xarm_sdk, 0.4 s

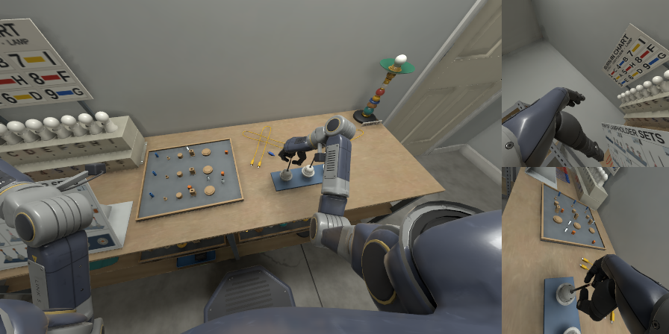R 507 -257 140, 0 0 -100, 58 81 0, 3, tips 17 33 107, 18 59 108, 6 43 74, -10 40 66, -21 39 60. L 398 458 392, 34 71 -62, -45 -46 -77, 96, tips 15 12 123, 21 -106 124, 4 -106 125, -13 -107 122, -28 -104 102. Base. Head -11 54. Camera 105 -14 711, 58 -12 -81, -20 -98 0
right.set_servo_cartesian([506.5, -256.8, 140.2, -180.0, -0.1, 144.3])
right.set_gripper_position(31)
right.move_thumb(17.3, 32.6, 106.8)
right.move_index(18.2, 58.8, 108.1)
right.move_middle(6.5, 43.3, 74.1)
right.move_ring(-9.8, 40.2, 66.0)
right.move_little(-21.3, 39.1, 59.5)
left.set_servo_cartesian([397.9, 458.0, 392.2, -129.1, 9.7, -33.2])
left.set_gripper_position(850)
left.move_thumb(15.0, 12.0, 123.1)
left.move_index(21.1, -105.7, 124.2)
left.move_middle(4.0, -106.2, 125.3)
left.move_ring(-12.5, -106.9, 121.5)
left.move_little(-28.1, -104.4, 102.2)
base.move(0.0, 0.0, 0.0)
head.move(-11.3, 53.6)

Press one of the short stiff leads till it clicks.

right.set_gripper_position(0)
right.move_thumb(17.2, 37.3, 106.3)
right.move_index(18.8, 52.5, 108.1)
right.move_middle(6.4, 43.3, 74.2)
right.move_little(-21.1, 39.1, 59.6)
left.set_servo_cartesian([398.0, 458.1, 392.2, -129.0, 9.7, -33.2])
base.move(0.0, -0.1, 0.0)
